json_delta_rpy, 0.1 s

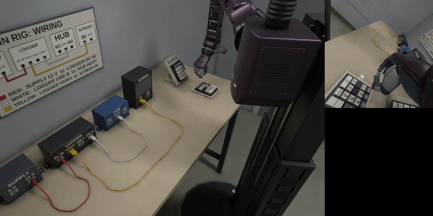R 191 -414 110, -4 3 -100, 54 84 0, 6, tips 14 25 91, 15 49 92, 6 37 60, -8 34 54, -18 33 49. Base. Camera 273 633 730, 9 -77 -63, -99 -12 0

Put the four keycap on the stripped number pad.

{"arm": {"position": {"x": -3.7, "y": -0.8, "z": -15.2}, "rotation": {"roll": -0.1, "pitch": -0.2, "yaw": 0.3}, "grip": 0.06}}
